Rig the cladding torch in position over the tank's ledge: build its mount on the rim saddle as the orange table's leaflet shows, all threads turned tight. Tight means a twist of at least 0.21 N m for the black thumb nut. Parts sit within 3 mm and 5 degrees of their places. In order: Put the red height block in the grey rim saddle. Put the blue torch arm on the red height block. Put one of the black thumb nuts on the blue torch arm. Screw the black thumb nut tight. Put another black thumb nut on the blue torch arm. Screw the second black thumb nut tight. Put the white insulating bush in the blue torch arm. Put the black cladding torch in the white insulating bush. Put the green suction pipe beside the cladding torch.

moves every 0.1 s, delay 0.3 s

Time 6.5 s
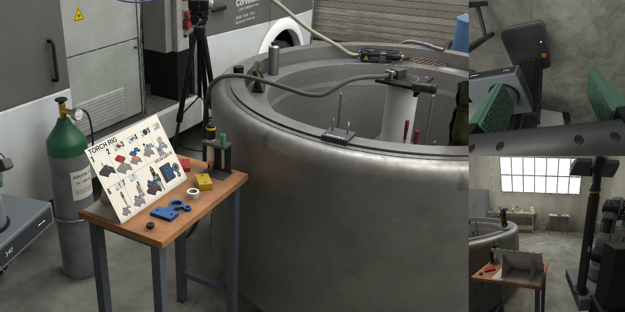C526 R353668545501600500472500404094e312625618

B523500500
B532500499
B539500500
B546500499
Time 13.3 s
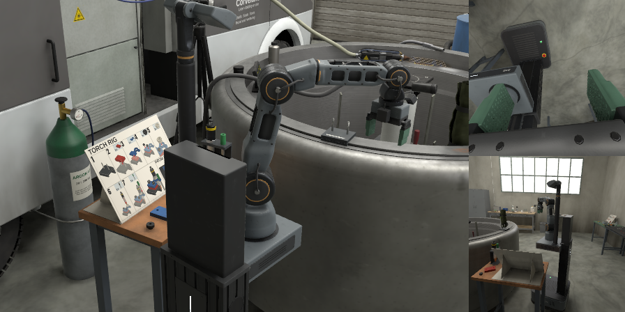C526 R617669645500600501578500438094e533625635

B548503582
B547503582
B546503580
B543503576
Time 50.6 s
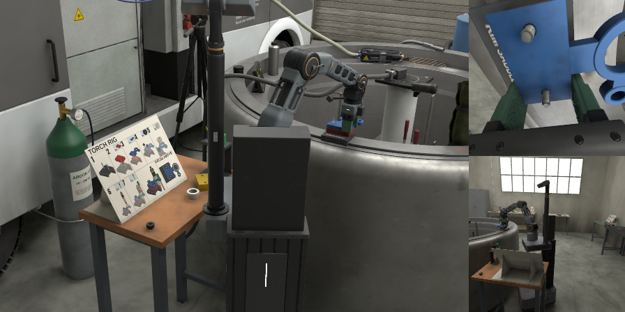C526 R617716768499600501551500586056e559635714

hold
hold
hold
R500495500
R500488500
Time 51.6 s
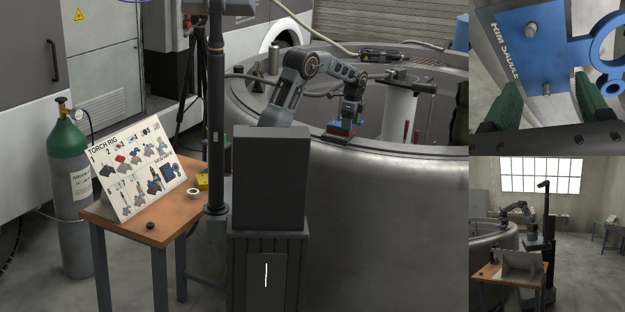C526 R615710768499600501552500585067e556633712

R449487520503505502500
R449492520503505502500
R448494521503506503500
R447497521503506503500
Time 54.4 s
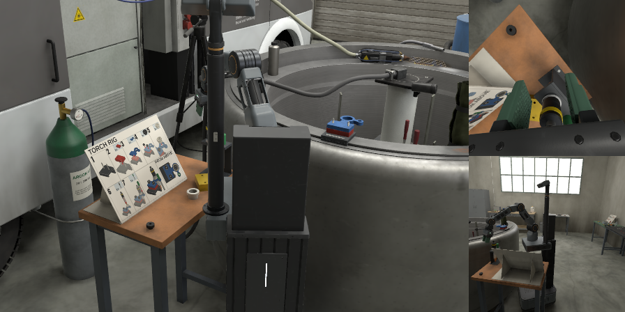C526 R466722819483594530587501549045e507644735

R462539515
R465543514
R469547513
R474548510
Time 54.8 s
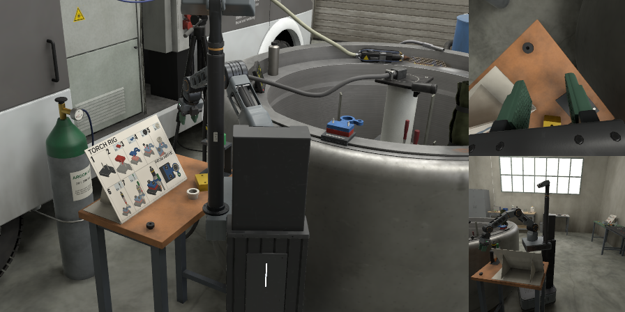C526 R448736825483594529587501549045e496659744

R480550508
R487546505
R494539503
R498526502
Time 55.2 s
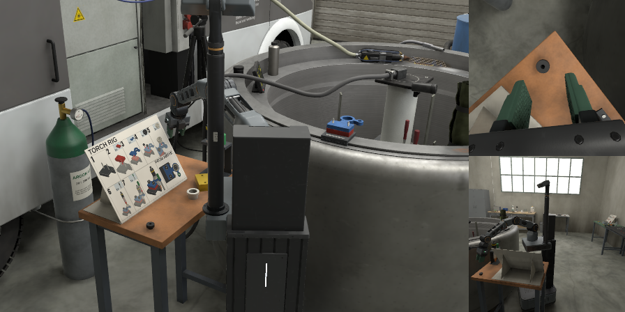C526 R435755829483594529587501549045e488679750

R500514501
hold
R501501500
hold
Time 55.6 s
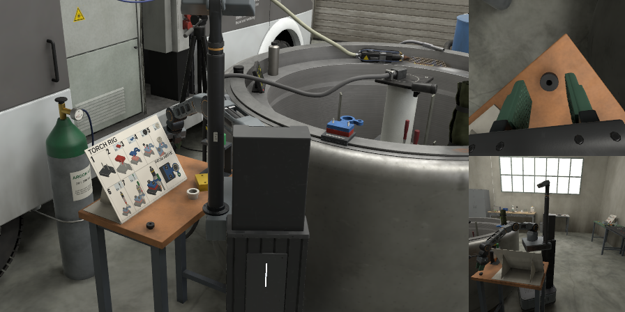C526 R432769830483594530587501549045e486689752

hold
hold
R500507501
R499515501500500499500
R499521500
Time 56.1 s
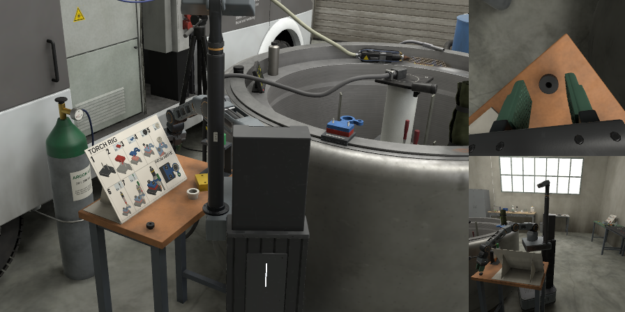C526 R433770830482594530587501549045e486689752

R499521500
R500518500
R500512500
R500505500
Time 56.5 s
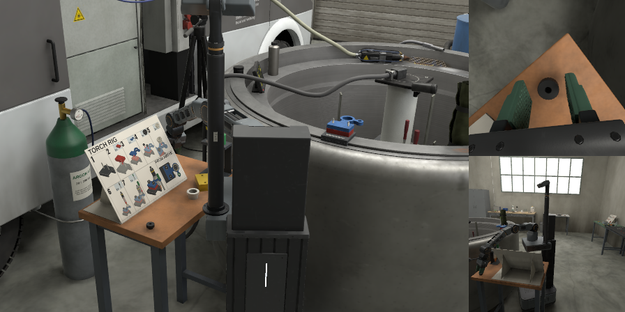C526 R432776830483594530587500549045e485696752

hold
hold
R501500500499500500460
R500500500499500500460
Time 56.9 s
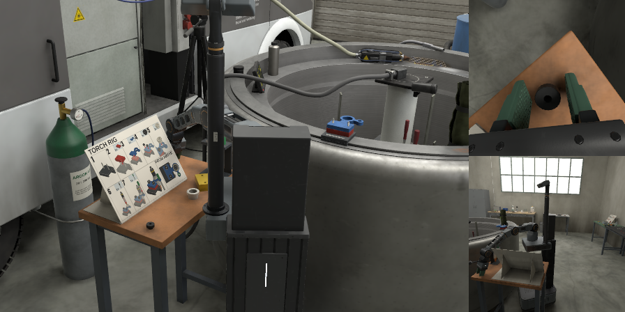C526 R432780831483594530587500549045e485699753

R500500500500500500460
R500500500500500500460
R500499500500500500466
hold
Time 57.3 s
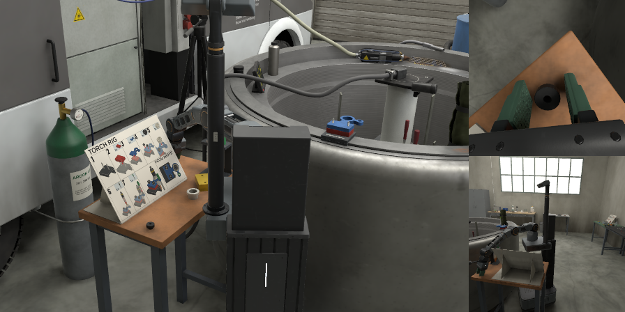C526 R432780831483594529587500549034e485699753

hold
R500496500
R500491500
R500482500
R501478499
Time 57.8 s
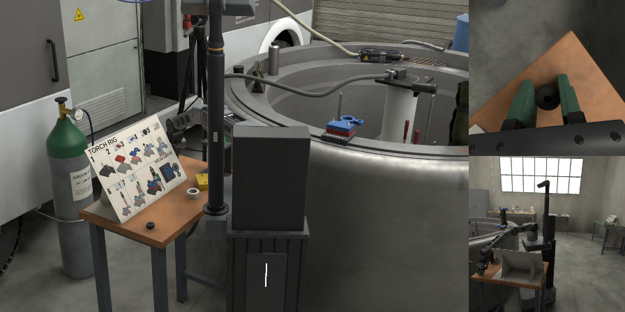C526 R432780831483594529587500549029e485699753

R500483500
R500494500
R500500500
hold
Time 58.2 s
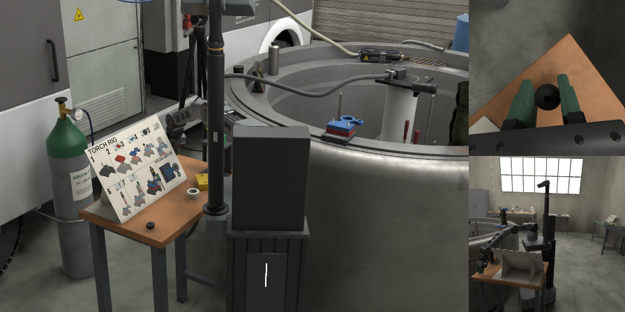C526 R432773830483594529587500549029e486692752

R501497500
R501485500
R503470498
R508456495
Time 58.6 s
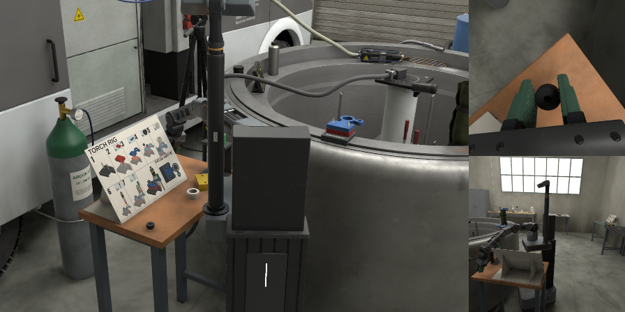C526 R432772830483594529587500549029e486692752

R513450492
R519448489500500500500
R524451485
R529453482
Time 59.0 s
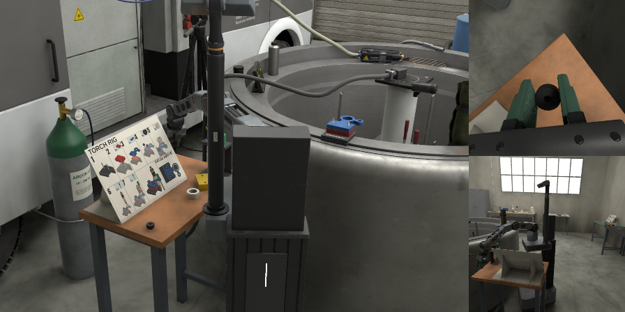C526 R435758829483594530587500549029e489677749

R532457481
R535460480
R538463478
R540465477499499499500
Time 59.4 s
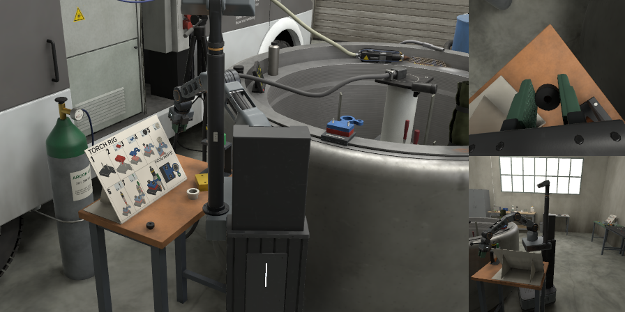C526 R445738823483594530587500549029e497655741

R541468477499496499500
R543470477498491498500
R544472476498487497500
R545474476497484497500
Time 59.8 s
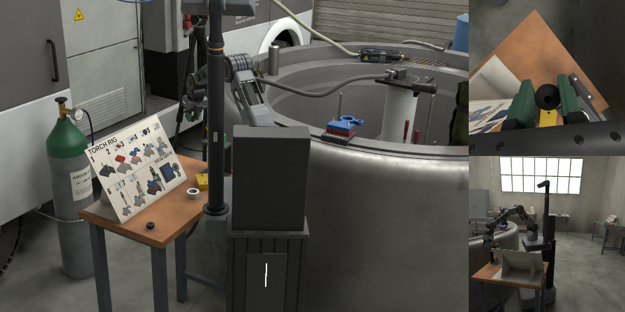C526 R462723814483594530587500550029e509640730

R546476477497483497500
R548478477497483497500
R549479477498483497500
R549480478498483498500
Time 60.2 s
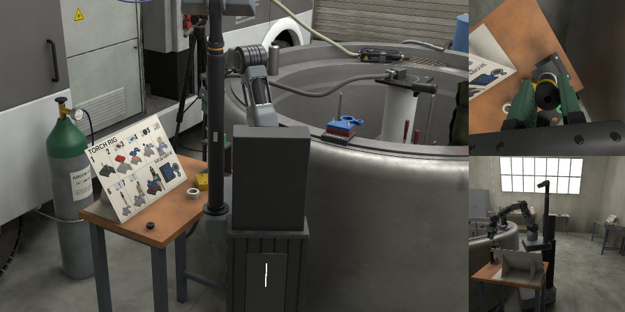C526 R480711805481595524575499566029e519631719

R550481479498483498500
R552483480498483498500
R552484481498483499500
R553486482498483499500
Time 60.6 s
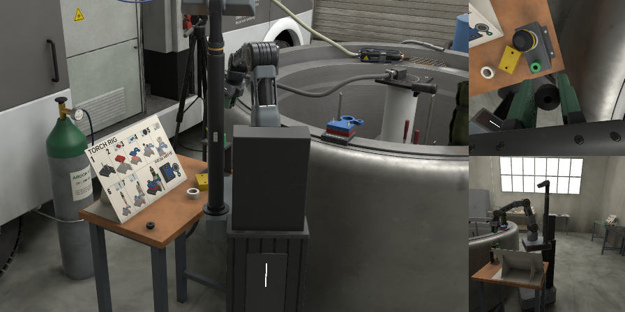C526 R501702797479596517557498582029e527627708

R553487483498483499500
R553488484498483499500
R555489485499482500500
R555491486499482501500
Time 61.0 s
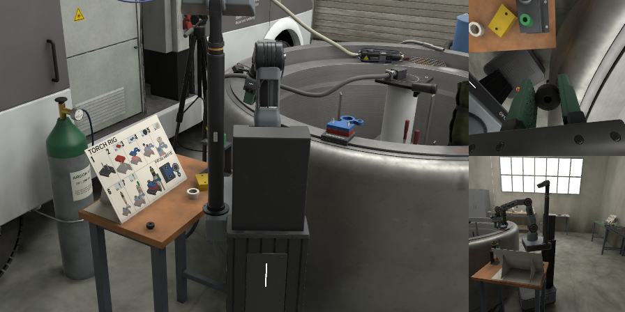C526 R526695789476597509532499595029e531626702

R556493486499483501500
R557495487499483500500
R557497488499483501500
R557499489499483502500
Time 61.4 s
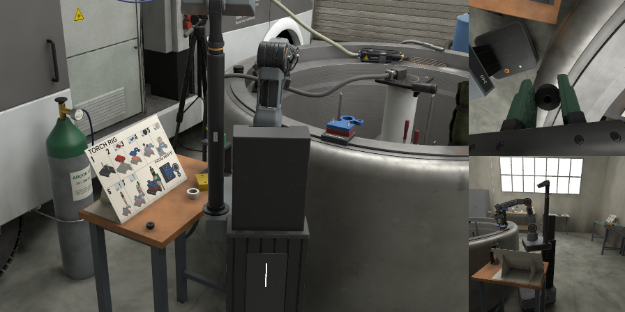C526 R546691784474597503510500599029e535626704

R557501490499483502500
R557504490499483502500
R556509491499483502500
R553516492500483502500
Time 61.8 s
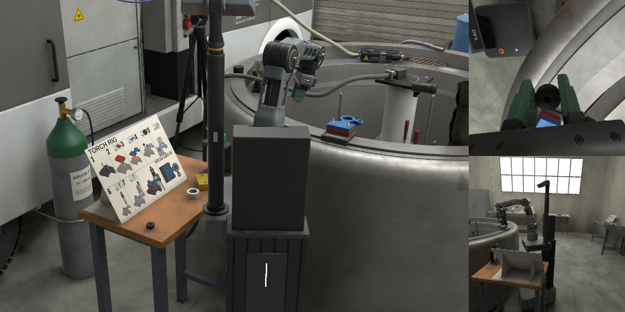C526 R570690780472596495486501599029e544629710

R548521493500484503500
R534525495500487503500
R520525497500490502500
R509517499500494500500
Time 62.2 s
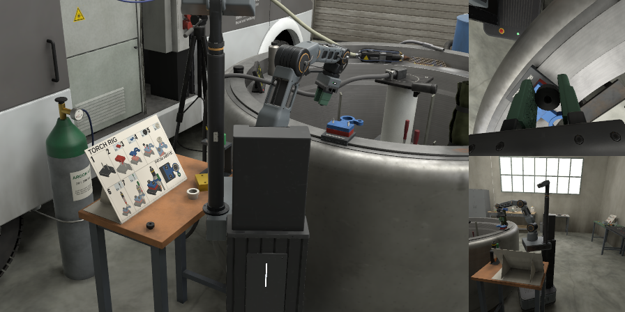C526 R594696777471595487460500592029e556635719

R503507500
R501502500500499500500
R500501500
hold
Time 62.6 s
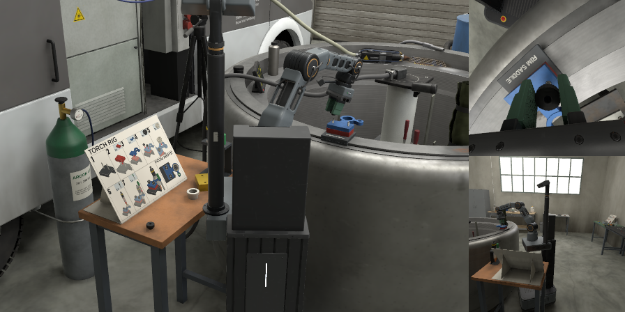C526 R600703776471594484451499587029e560638722

hold
R499505500
R499509499
R499508499
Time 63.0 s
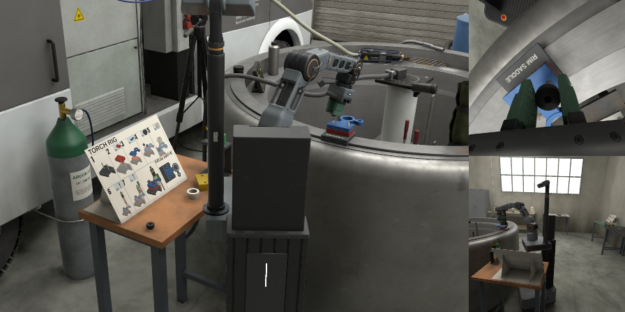C526 R600703776470594484451499587029e560638722

R500505500
R500504500
R500504500
hold
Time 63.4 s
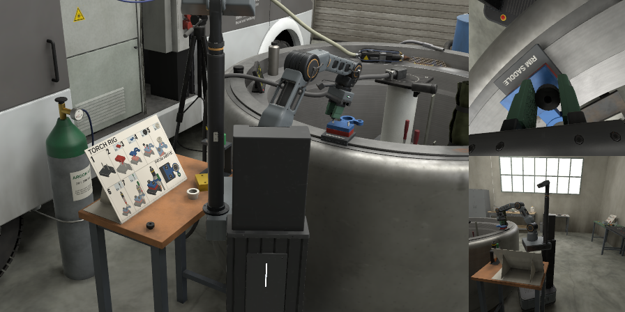C526 R600706776470594484451499587029e560639722

hold
R500500500
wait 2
R500502500
R500505500
R500506500
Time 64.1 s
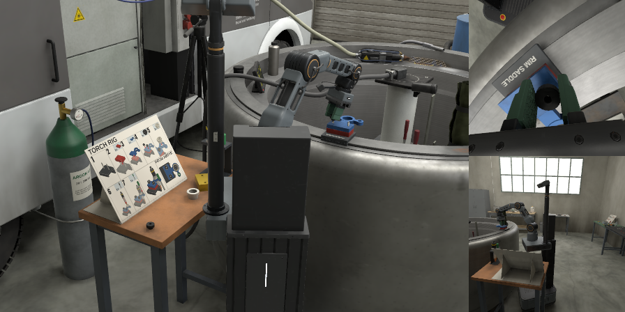C526 R600707776470594484451499587029e560639722

R500505500500500500510
R500502500500500500508
hold
R500502500
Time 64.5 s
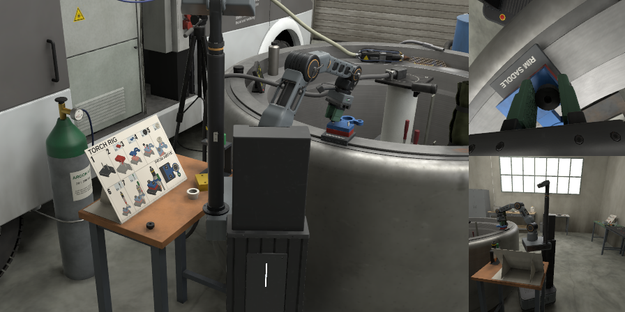C526 R600709776470594484451499587029e561639722

hold
hold
R500500500501500499500
R501500501504498495500
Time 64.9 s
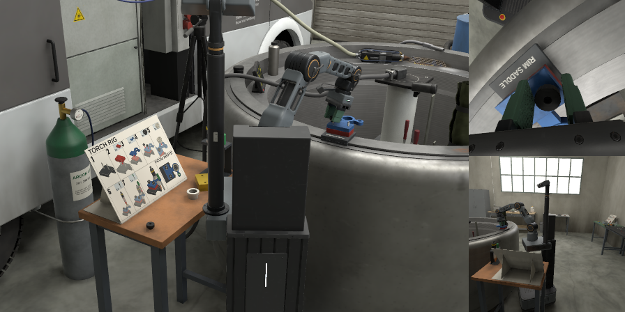C526 R600710776470594484451499587037e561639723

R502500501506496490500
R502500501508495487500
R503501502508495486500
R503501502508496486500
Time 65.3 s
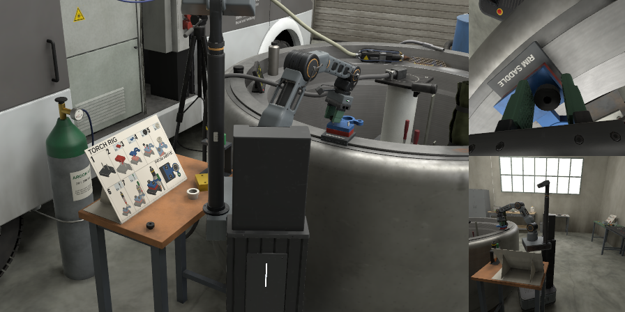C526 R600710776478597488448499586037e558637721

R503501502507495487463
R502500501504494492500
R501500500501494497500
R500500500500496499500
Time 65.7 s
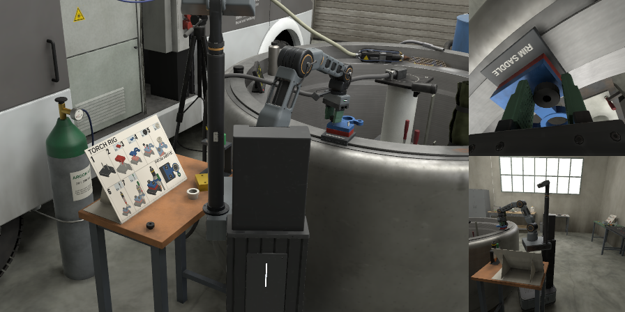C526 R601710777497600499442499582037e552633715

hold
hold
hold
hold
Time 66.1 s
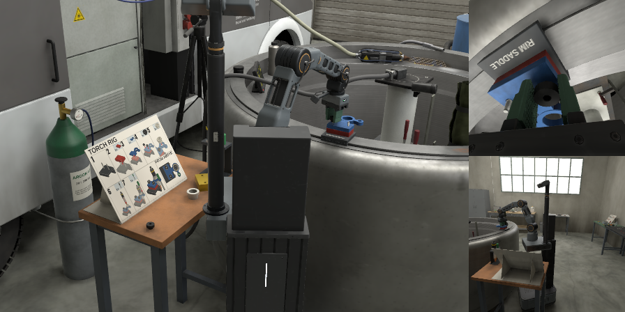C526 R602710777500600500437500578028e551632714

R499500501500523500500
R499500501500546500500
R499501501501555500500
R500501501501557500500
R500501501500557500500
R500501501501557500500
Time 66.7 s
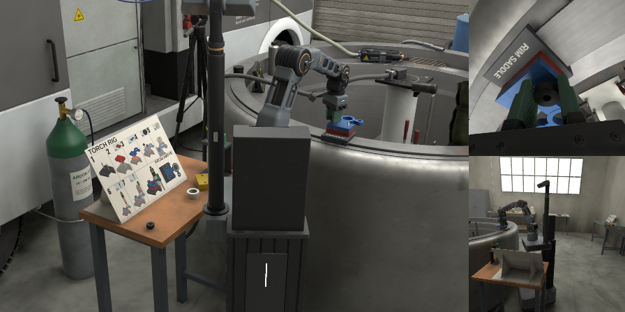C526 R602710777500600500485500599028e551632714

R500501501501556500500
R500501501500557500500
R500501501500557500500
R499501501501556499500
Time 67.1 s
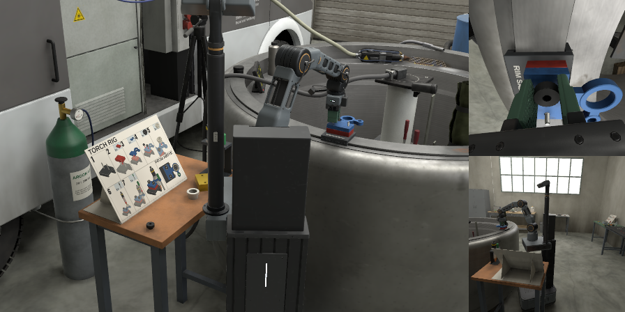C526 R602710777500600500554500584028e552632715

R499501501501556499500
R500501500500557500500
R500501500500557500500
R499501501500556500500
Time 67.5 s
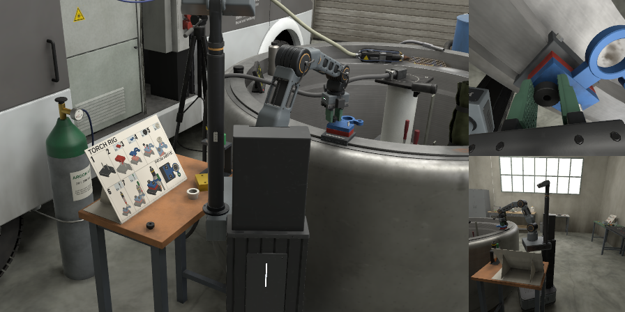C526 R602710777500600500598500517028e551632714

R500501500501556500500
R500501500501556499500
R500501500500557500500
R500501500500556500500
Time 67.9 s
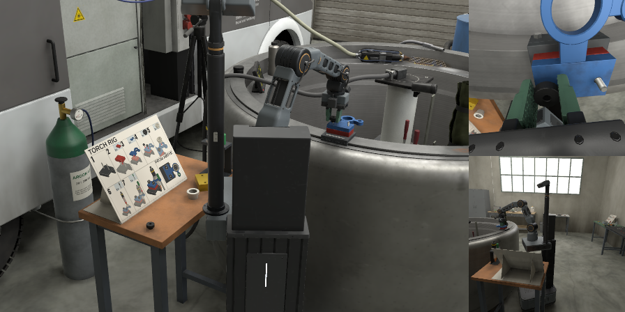C526 R602710777500600500573500432028e552632715

R500501500500556500500
R500501500500557500500
R500501500500557500500
R500501501500557500500
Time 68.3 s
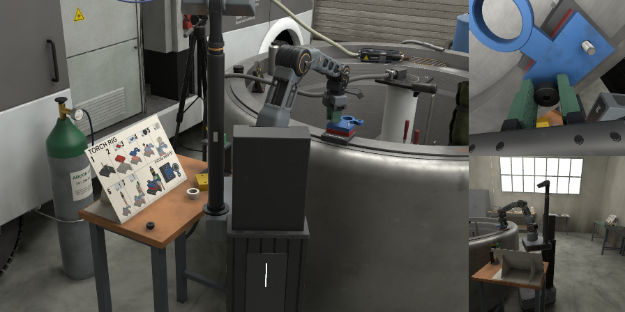C526 R602710777500600500509500400028e552632715

R500501501500556499500
R500501501501556499500
R500501501501557499500
R500501501501557499500
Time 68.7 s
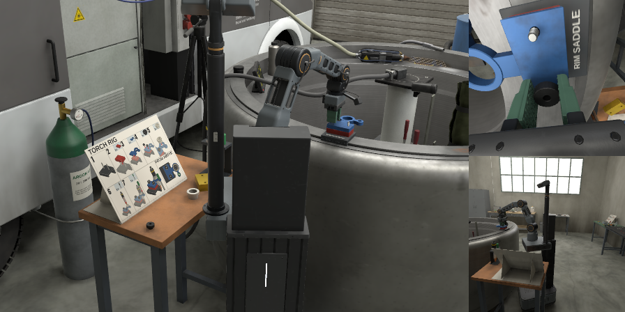C526 R602710777500600500433499426028e552632715

R500501501500557499500
R499501501500553500510
R499501501500537499509
R500501501500520499500
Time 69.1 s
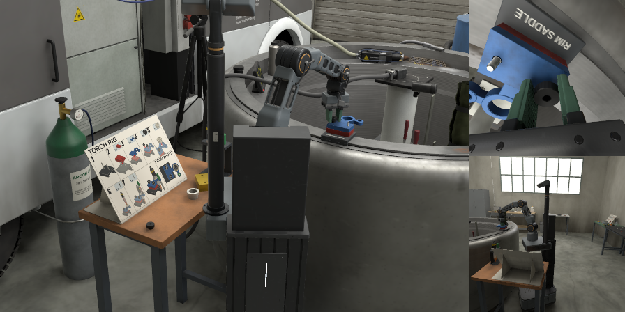C526 R602711777500600500400500499028e552632715

hold
hold
hold
hold
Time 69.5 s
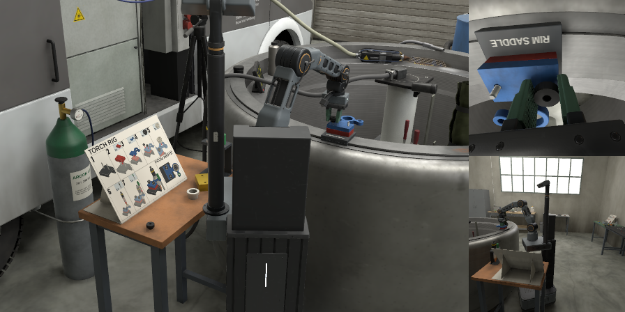C526 R602711777500600500410500545028e552632715

hold
R500499499
hold
hold
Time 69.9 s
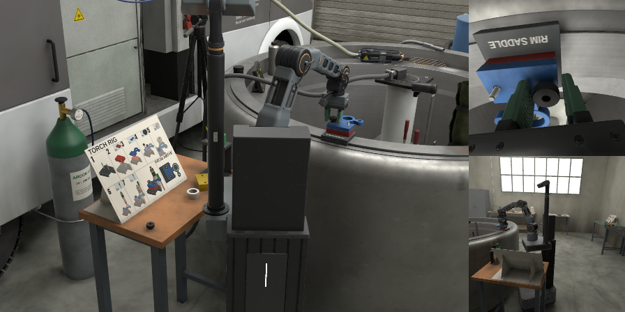C526 R601711777500600500410500544037e552632715

hold
R500500500500478500500
R500500500500455500500
R500500500500445500500
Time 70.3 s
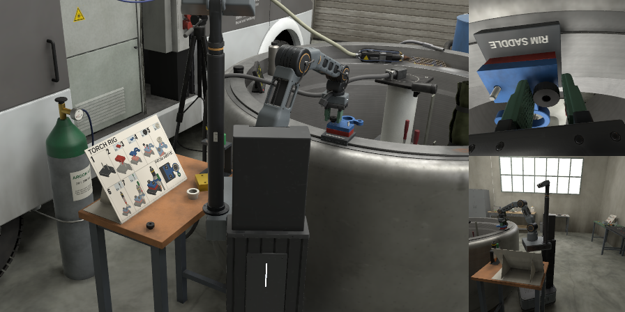C526 R601711777500600500410500544037e552632715

R500500500500443500500
R500500500500443501500
R500500500499443500500
R500500500499444500500
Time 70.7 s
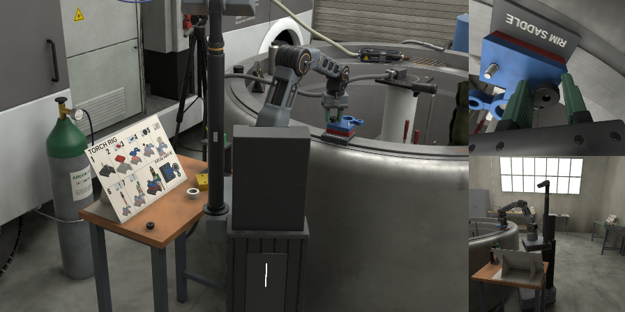C526 R601711777500600500404500473037e551632714

R500500500500444500500
R500500500500443501500
R500500500500443500500
R500500500500443500500
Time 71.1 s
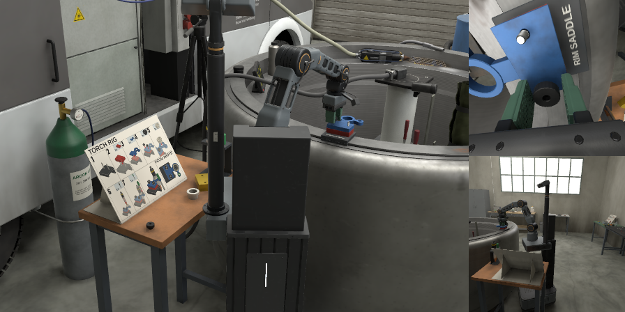C526 R601711777500600500454500411037e552632715

R500500500499443500500
R500500500499443500500
R500500501500444500500
R500500500500444500500
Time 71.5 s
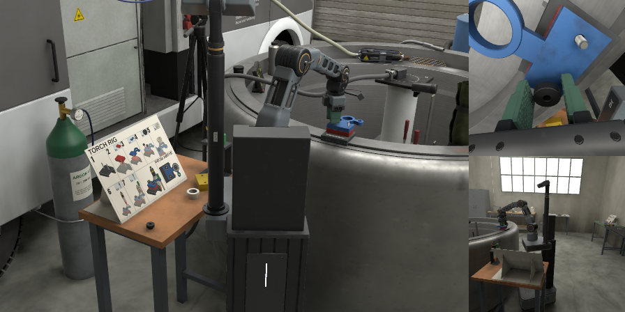C526 R601711777500600500545500411037e552632715

R500500500500443500500
R500500500499443500500
R500500500499444500500
R500500500500444500500
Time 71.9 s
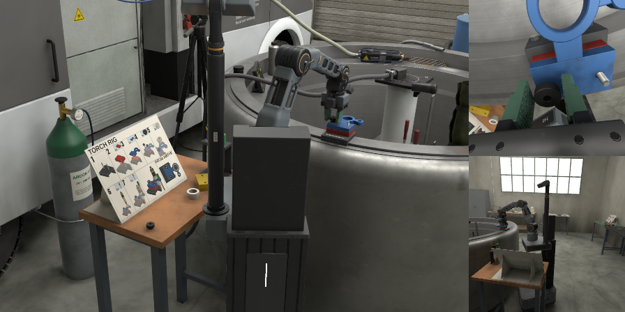C526 R601711777500600500593500463037e551632714

R500500500500443500500
R500500500500444500500
R500500500499444500500
R500500500499443500500
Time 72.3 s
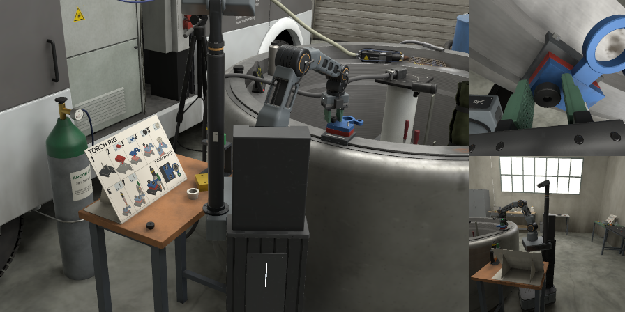C526 R601711777501600500590499543037e551632714

R500500500500443500500
R500500500500444500500
R500500500500444500500
R500500500500444500500
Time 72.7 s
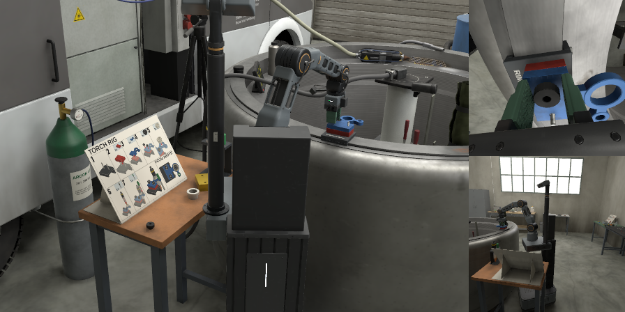C526 R601711777500600500529500596037e552632715

R500500500500447500463
R500500500500463500500
R500500500500482500500
R500500500500494500500
